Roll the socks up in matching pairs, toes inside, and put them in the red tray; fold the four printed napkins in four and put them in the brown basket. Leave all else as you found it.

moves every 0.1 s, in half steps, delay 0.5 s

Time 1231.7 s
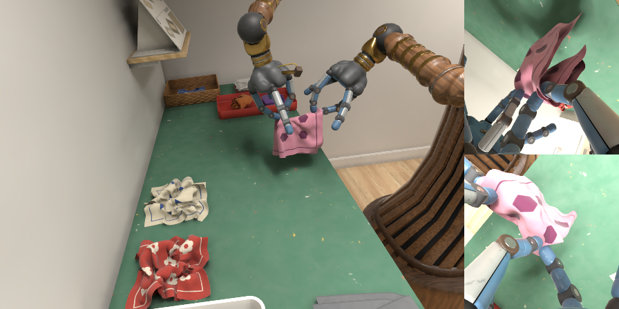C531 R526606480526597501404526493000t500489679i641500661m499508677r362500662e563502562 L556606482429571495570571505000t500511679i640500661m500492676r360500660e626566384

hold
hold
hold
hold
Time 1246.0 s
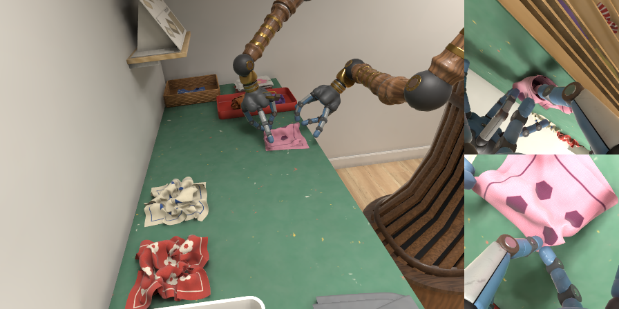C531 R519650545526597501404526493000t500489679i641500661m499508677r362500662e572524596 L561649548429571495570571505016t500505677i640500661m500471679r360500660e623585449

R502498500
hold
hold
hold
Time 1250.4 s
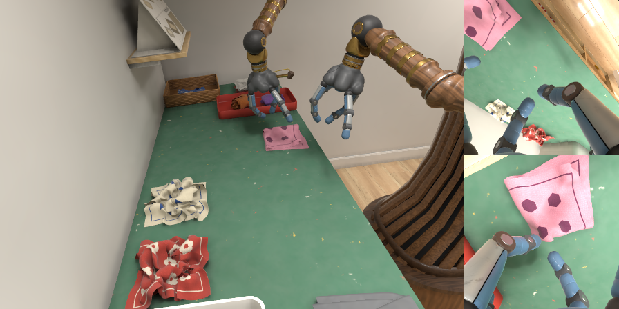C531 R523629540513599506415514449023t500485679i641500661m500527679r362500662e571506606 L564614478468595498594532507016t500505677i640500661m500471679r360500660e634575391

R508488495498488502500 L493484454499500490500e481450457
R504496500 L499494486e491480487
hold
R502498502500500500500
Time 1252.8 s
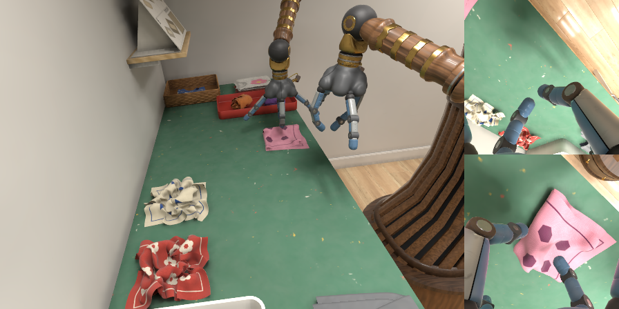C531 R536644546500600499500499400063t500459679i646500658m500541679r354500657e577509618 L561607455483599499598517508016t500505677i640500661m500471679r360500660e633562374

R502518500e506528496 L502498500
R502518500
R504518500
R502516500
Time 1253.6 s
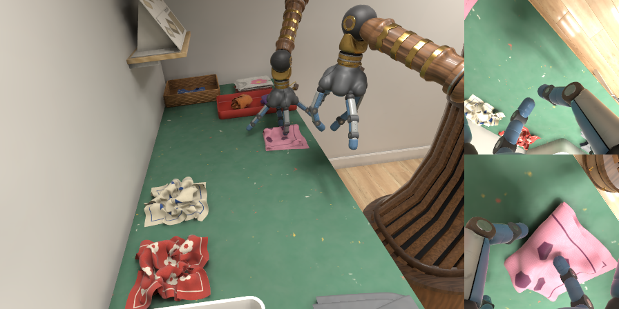C531 R537654547501600498508498400063t500459679i646500658m500541679r354500657e580519619 L561607455483599499598517508016t500505677i640500661m500471679r360500660e633562374

Rt500503500m499498500
R504500498t500508500m499492500
R504500494t500512500m499489500
R504502494t500504499m500495499
R502502496t500513494i495500504m500481492r503500503
R502500496t500523488i492500506m500467482r507500506
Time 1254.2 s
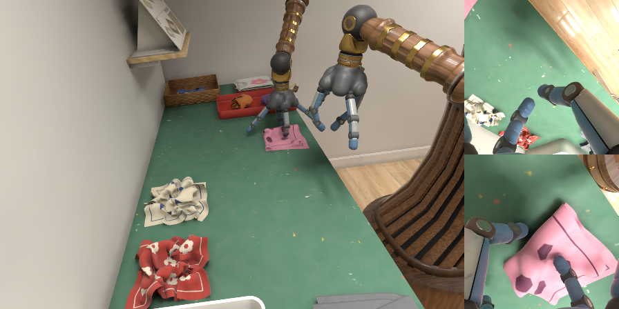C531 R537655547500600498508498400062t500459679i646500658m501541678r354500657e580520619 L561607455483599499598517508016t500505677i640500661m500471679r360500660e633562374

R504498494t500527485i492500506m500462477r509500508
R504498494t500518490i492500506m500475484r508500506
R504498494t500507498i492500506m500491497r508500506
R502498494t500502501i492500505m500498501r507500505
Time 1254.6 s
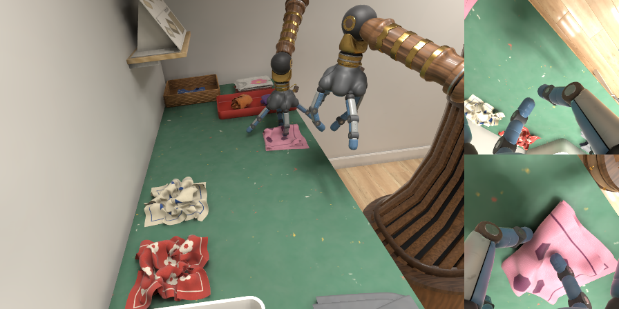C531 R537655546500600498508498400041t500470677i645500658m500530677r354500658e580520618 L561607455483599499598517508016t500505677i640500661m500471679r360500660e633562374

R502498496t500500502i492500505m500502504r503500502
Rt500502502i492500505m500503506
Rt500501503i492500505m500505507r499500499
R502498500t500501503i492500504m500502505
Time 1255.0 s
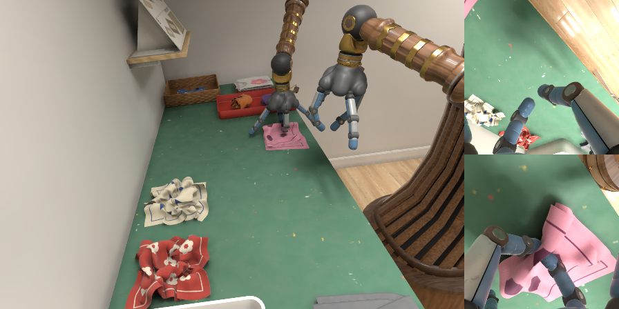C531 R537655545500600498508498400000t500487670i634500666m500507666r368500669e580520617 L561607455483599499598517508016t500505677i640500661m500471679r360500660e633562374

Rt500501503i493500504m500501504r496500497
Ri500500501m500501503r492500495
Ri507500497r489500493
Rt500507499i506500495m500490496r494500496
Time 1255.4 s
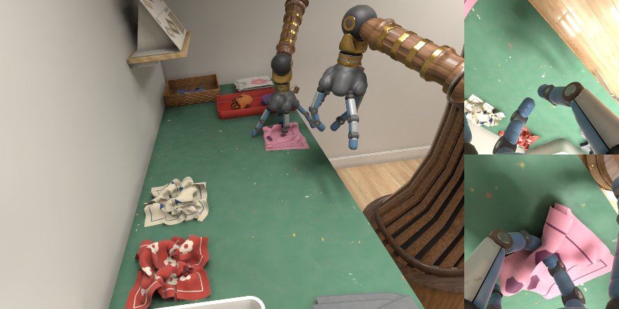C531 R537655544500600498508498400002t500488674i625500672m500509672r374500673e580521617 L561607455483599499598517508016t500505677i640500661m500471679r360500660e633562374

Rt500509498i506500495m500485490r494500495
Ri506500495m500485490r494500495
Ri511500493m500485490
Ri511500492m500485490r494500495
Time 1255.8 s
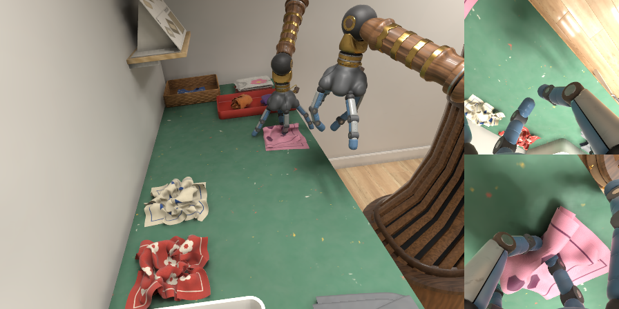C531 R537655544500600498508498400003t500488677i623500674m500511676r370500671e580521617 L561607455483599499598517508016t500505677i640500661m500471679r360500660e633562374

Ri509500493r495500495
Rr495500495
hold
Rr500500499
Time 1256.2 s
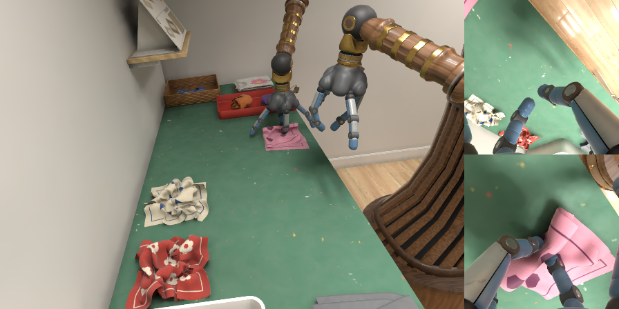C531 R537655544500600498508498400000t500490679i631500668m500509676r363500665e580520617 L561607455483599499598517508016t500505677i640500661m500471679r360500660e633562374

Ri501500499
Rr502500501
hold
hold
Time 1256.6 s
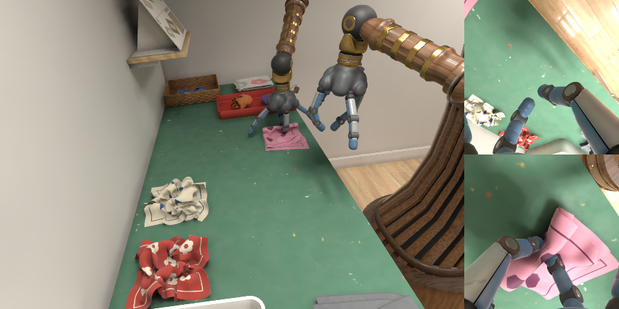C531 R537655544500600498508498400000t500490679i640500661m500509676r358500660e580520617 L561607455483599499598517508016t500505677i640500661m500471679r360500660e633562374

R504488498
R504478496
R502472496
R502470496502500500500m500485490
R502470496e492480495
R502472496e492480495
R502472496502500500500
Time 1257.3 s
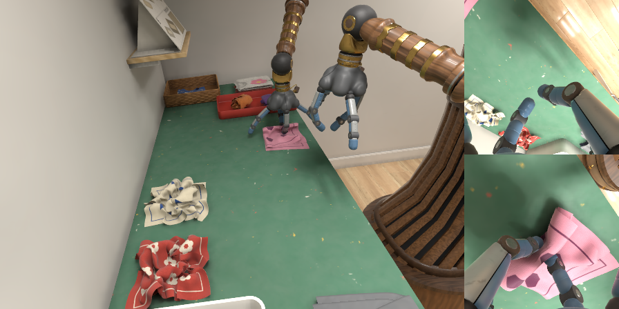C531 R538653544500600498508498400000t500490679i640500660m500509675r360500661e580519617 L561607455483599499598517508016t500505677i640500661m500471679r360500660e633562374

R502470496
R501468492
R503466486
R503462484
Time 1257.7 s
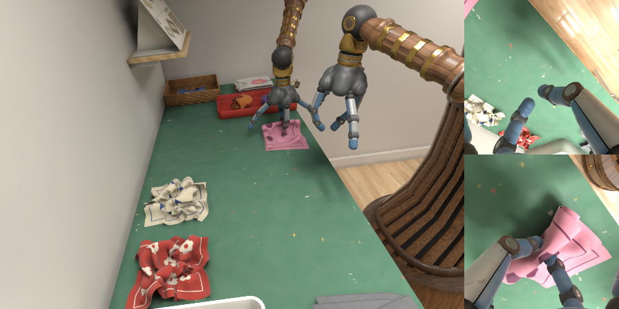C531 R538647543500600499508499400000t500490679i640500660m500508675r360500661e578514618 L561607455483599499598517508016t500505677i640500661m500471679r360500660e633562374

R503462484
R503462484e491476493
R503464484
R501462484
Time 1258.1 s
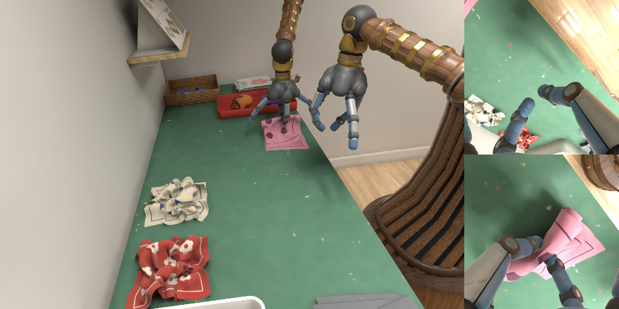C531 R538641541500600500508500400000t500489679i640500660m500508675r360500661e578511618 L561607455483599499598517508016t500505677i640500661m500471679r360500660e633562374

R503464484
R503462486
R501462486
R499460488e493476492
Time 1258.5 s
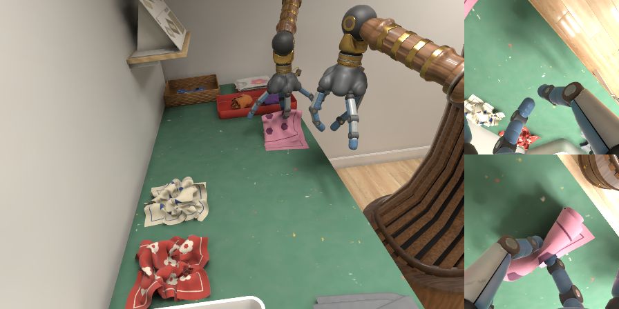C531 R538633538500600500508500400000t500489679i640500660m500508675r360500661e576505617 L561607455483599499598517508016t500505677i640500661m500471679r360500660e633562374

R497456490e493474492
R496452494e496472496
R498454494
R496454494
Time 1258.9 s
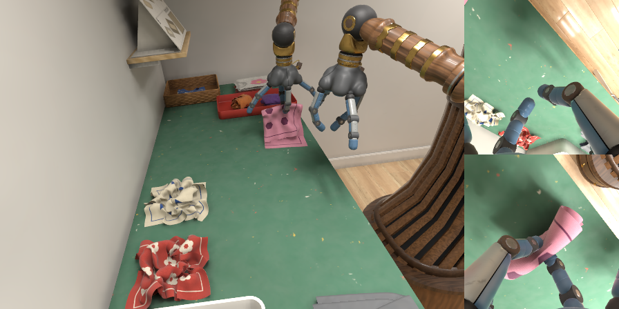C531 R538624535500600500508500400000t500489679i640500660m500508675r360500661e575501617 L561607455483599499598517508016t500505677i640500661m500471679r360500660e633562374

R496454494
R496454496
R496456494
R500474496e498486496
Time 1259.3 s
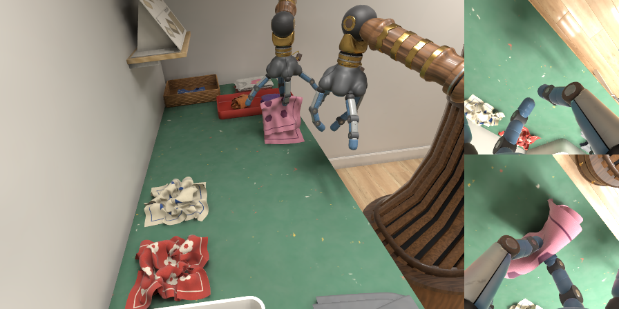C531 R537615533500600500508500400000t500489679i640500660m500508675r360500661e575494617 L561607455483599499598517508016t500505677i640500661m500471679r360500660e633562374

Re498496496
R502498500
hold
hold
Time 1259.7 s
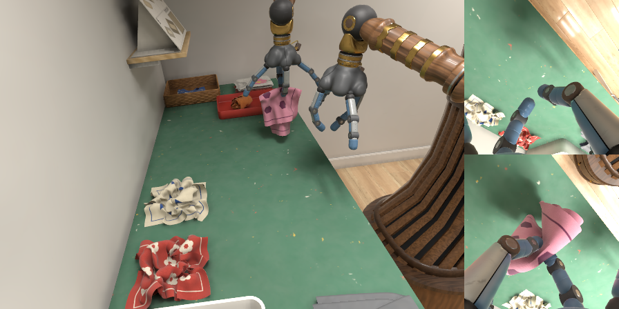C531 R535605531500600500508500400000t500489679i640500660m500508675r360500661e575489617 L561607455483599499598517508016t500505677i640500661m500471679r360500660e633562374

hold
hold
hold
hold
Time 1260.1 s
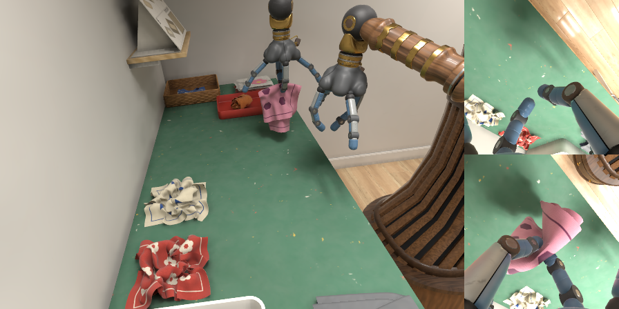C531 R535603531500600500508500400000t500489679i640500660m500508675r360500661e575488617 L561607455483599499598517508016t500505677i640500661m500471679r360500660e633562374

hold
hold
hold
hold
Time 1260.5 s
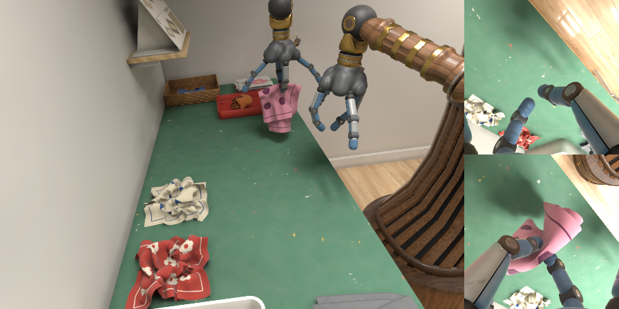C531 R535603531500600500508500400000t500489679i640500660m500508675r360500661e575488617 L561607455483599499598517508016t500505677i640500661m500471679r360500660e633562374

hold
hold
hold
hold
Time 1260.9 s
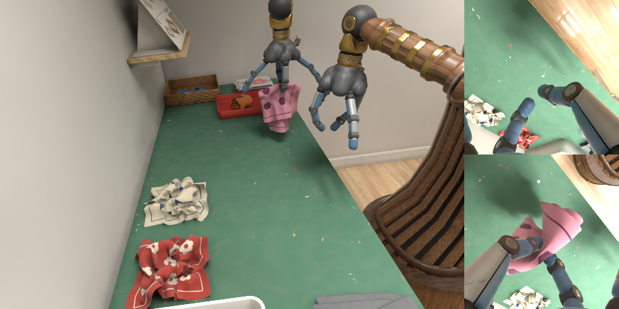C531 R535603531500600500508500400000t500489679i640500660m500508675r360500661e575488617 L561607455483599499598517508016t500505677i640500661m500471679r360500660e633562374

hold
hold
hold
hold
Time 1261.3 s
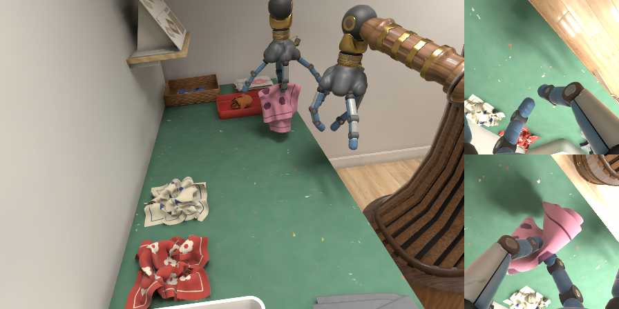C531 R535603531500600500508500400000t500489679i640500660m500508675r360500661e575488617 L561607455483599499598517508016t500505677i640500661m500471679r360500660e633562374

hold
hold
hold
hold
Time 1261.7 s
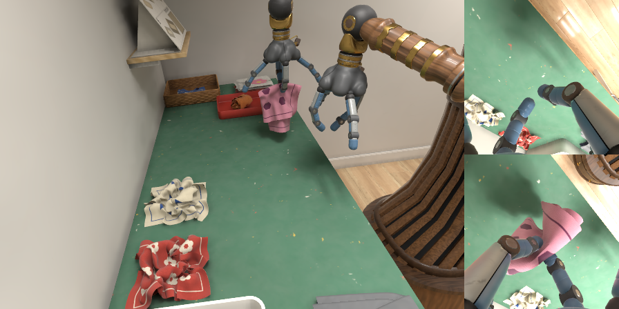C531 R535603531500600500508500400000t500489679i640500660m500508675r360500661e575488617 L561607455483599499598517508016t500505677i640500661m500471679r360500660e633562374

hold
hold
hold
R501506486 L499500484
R500514470 L496502468
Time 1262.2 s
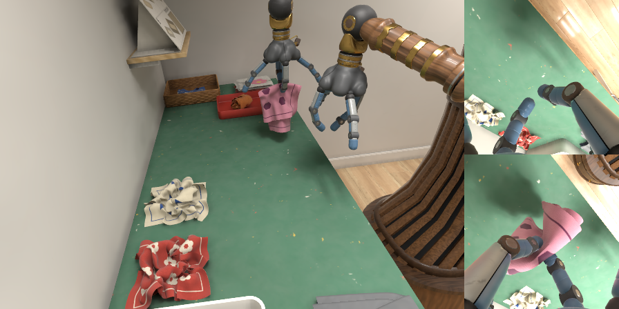C531 R535603531500600500508500400000t500489679i640500660m500508675r360500661e575488617 L561607455483599499598517508016t500505677i640500661m500471679r360500660e633562374

R502516462 L496504462
R502516462e484518463 L498504464
R502516462e483514461 L498504464
R500516464e486518463 L498502464
R500516466e488516467 L496502464
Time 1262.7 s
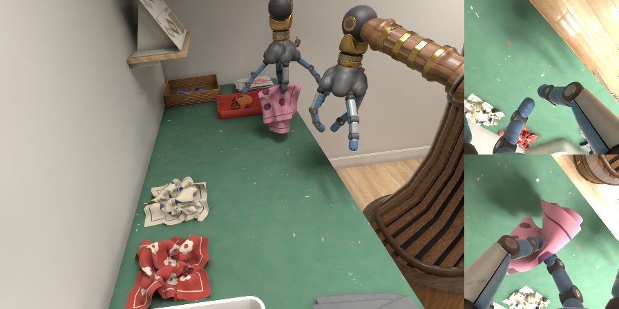C531 R535605528500600500508500400000t500489679i640500660m500508675r360500661e573490614 L560608452483599499598517508016t500505677i640500661m500471679r360500660e635561372

R502516466 L496502466
R502518466 L496504466
R502516468 L498502468
R501520484 L501500480
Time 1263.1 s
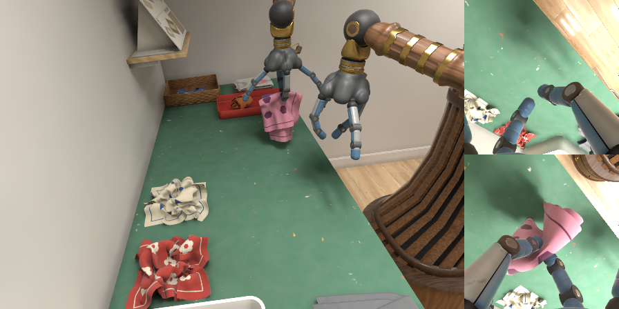C531 R534609519500600500508500400000t500489679i640500660m500508675r360500661e570493607 L559609443483599499598517508016t500505677i640500661m500471679r360500660e640560368

R502526500 L502498494
R501530510
R501528512
R503528510e502514500
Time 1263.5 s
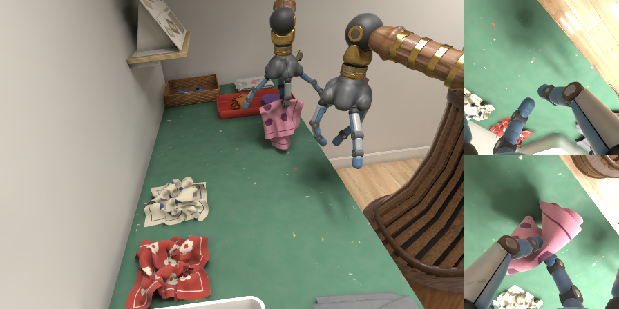C531 R534613511500600500508500400000t500489679i640500660m500508675r360500661e568497599 L558610436483599499598517508016t500505677i640500661m500471679r360500660e644559365

R503526510
R499520518 L502500502500498502500
R500516530 Le494496498
R498514534 L502498502500500500500
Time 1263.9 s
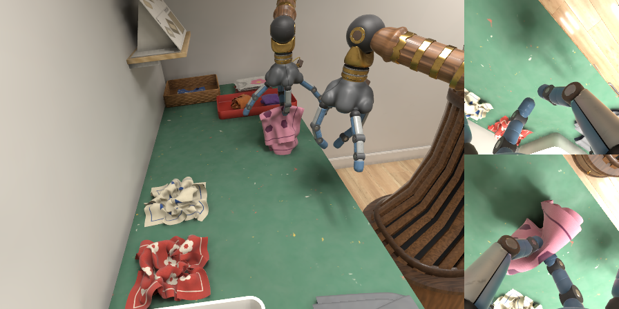C531 R534619512500600500508500400000t500489679i640500660m500508675r360500661e568502599 L558610435483599499598517508016t500505677i640500661m500471679r360500660e644559365

R498514534
R500514534
R500514534e507506516 L502498502
R500514532e507504516
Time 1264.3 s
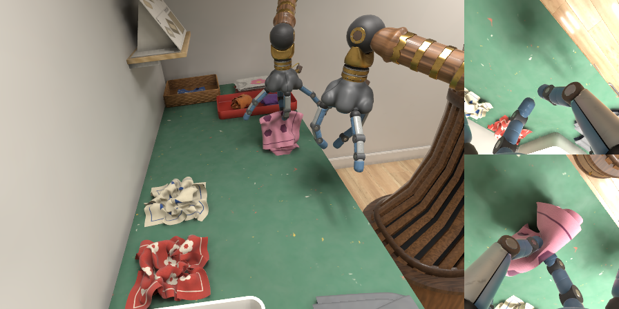C531 R534624516500600500508500400000t500489679i640500660m500508675r360500661e569504601 L558610435482598499598518509016t500505677i640500661m500471679r360500660e644559365

R498514532e507510514
R500516532e507510514
R500514532
R498514532
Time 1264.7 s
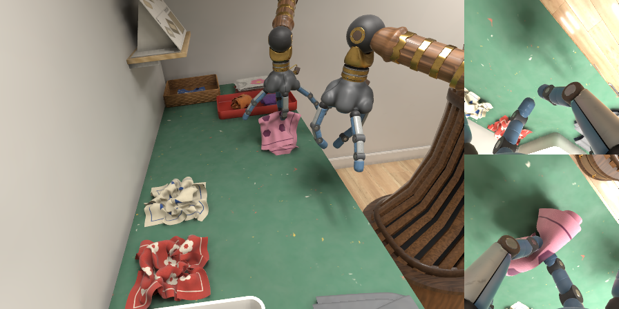C531 R533628523500600500508500400000t500489679i640500660m500508675r360500661e571505606 L558610435482598499598518508016t500505677i640500661m500471679r360500660e644558364

R498516530
R500516528
R500516526
R500516528
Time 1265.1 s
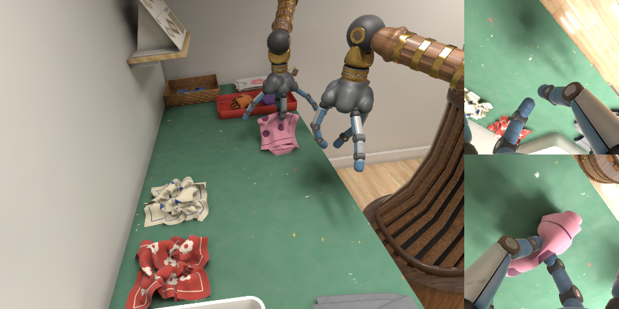C531 R533631530500600500508500400000t500489679i640500660m500508675r360500661e573506610 L558610435482598499598518508016t500505677i640500661m500471679r360500660e644558364

R502516528
R502516528e507508510
R500518528e504506506
R498516528
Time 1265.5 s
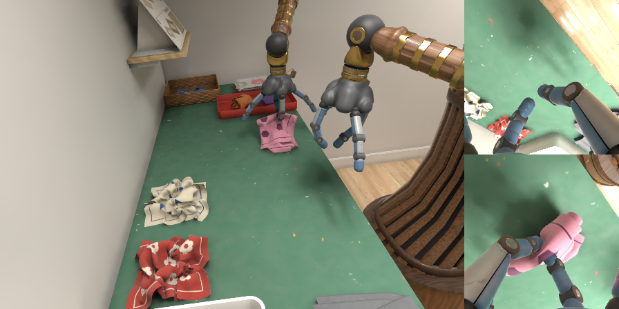C531 R532635536500600500508500400000t500489679i640500660m500508675r360500661e575508613 L558610435482598499598518508016t500505677i640500661m500471679r360500660e644558364

R500516526
R500516524
R499514522
R499512522
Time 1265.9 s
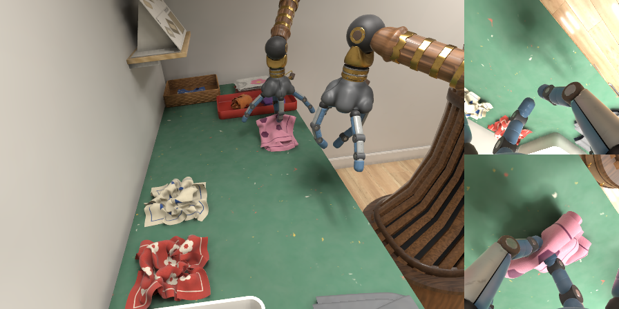C531 R532639542500600500508500400000t500489679i640500660m500508675r360500661e576510616 L558610435482598499598518508016t500505677i640500661m500471679r360500660e644558364

R501514522
R501514520
R499514520
R499514520
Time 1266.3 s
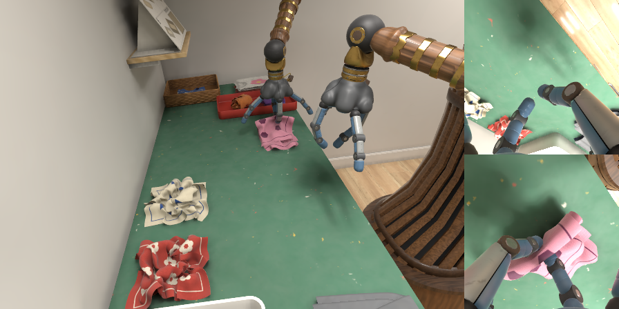C531 R531643547500600500508500400000t500489679i640500660m500508675r360500661e578512618 L558610435482598499598518508016t500505677i640500661m500471679r360500660e644558364

R501514520
R499514522e502508500
R499514522
R501512518
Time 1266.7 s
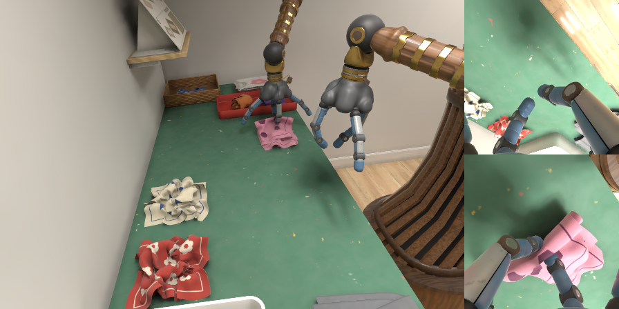C531 R531647552500600500508500400000t500489679i640500660m500508675r360500661e580514620 L558610435482598499598518508016t500505677i640500661m500471679r360500660e644558364

R501510516
R501510516
R501510516
R501506510
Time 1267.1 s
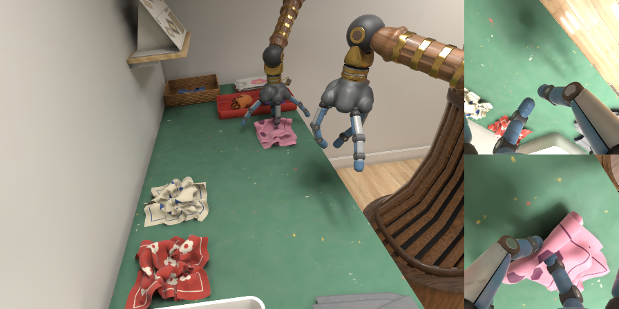C531 R530650556500600500508500400000t500489679i640500660m500508675r360500661e581516622 L558610435482598499598518508016t500505677i640500661m500471679r360500660e644558364

hold
R502498502
hold
hold
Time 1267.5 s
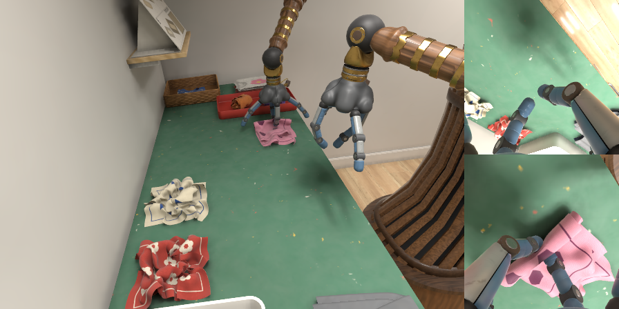C531 R530653560500600500508500400000t500489679i640500660m500508675r360500661e583517623 L558610435482598499598518508016t500505677i640500661m500471679r360500660e644558364

hold
hold
R500500502 L502498502
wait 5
R502502500502500502500
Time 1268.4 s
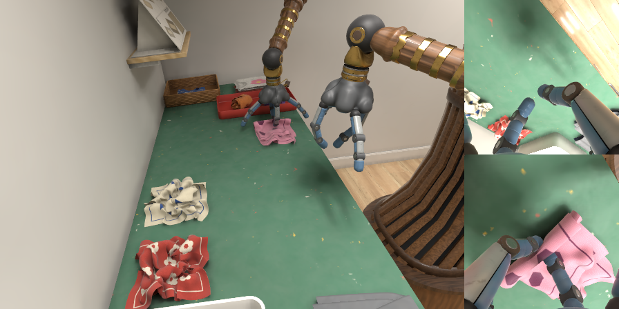C531 R530653561500600500508500400000t500489680i640500660m500508675r360500661e583518623 L558610435482598499598518508016t500505677i640500661m500471679r360500660e644558364

R502504500504500502500
R504504500506500500500
R502506500506500500500t500508495m500486490
hold
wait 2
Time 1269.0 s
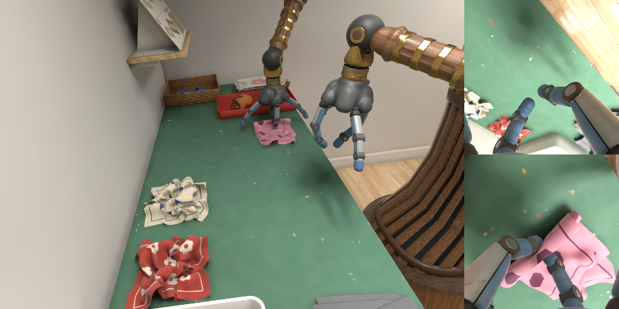C531 R530654561500600501508501400000t500489680i640500660m500508675r360500661e582518623 L558610435482598499598518508016t500505677i640500661m500471679r360500660e644558364

Rt500503499m499510505
Rm499507501
Rm499507501
Rm500507501
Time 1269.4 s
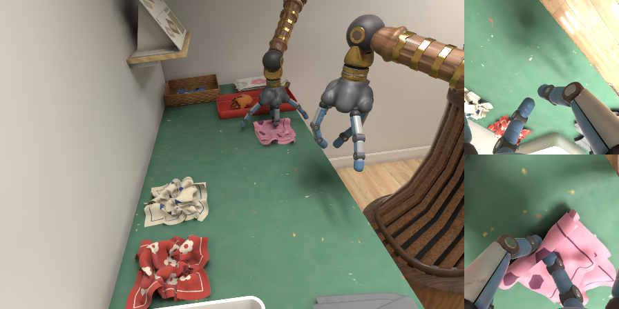C531 R530654561500600504508504400000t500488680i640500660m501506673r360500661e581518621 L558610435482598499598518508016t500505677i640500661m500471679r360500660e644558364

Rm500507500
Rm500507500
Rm500507500
Rm500508500
Rm500509501
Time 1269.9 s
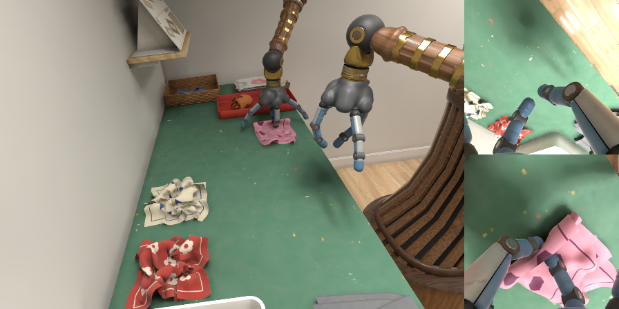C531 R530655561500600504508504400004t500490679i640500660m500514675r360500661e581518621 L557610435482598499598518508016t500505677i640500661m500471679r360500660e644558364

Rm500510502
Rm500512503
Rm500512503
Rm500512502
